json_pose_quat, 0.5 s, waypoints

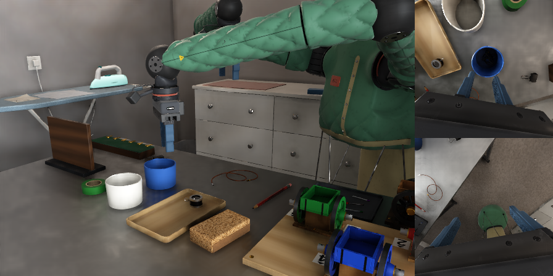R 641 17 259, 0 0 -100, 0 -100 0, 110. L 911 261 113, 0 0 -100, 0 -100 0, 40. Camera 1089 1124 381, -30 -91 -28, -95 32 -2
{"right": {"position": [0.641, 0.017, 0.259], "rotation": [0.001, 1.000, 0.000, -0.001], "gripper": 0.110}, "left": {"position": [0.911, 0.261, 0.113], "rotation": [0.001, 1.000, 0.001, -0.001], "gripper": 0.040}}

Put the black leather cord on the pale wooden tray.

{"left": {"position": [0.933, 0.256, 0.069]}}
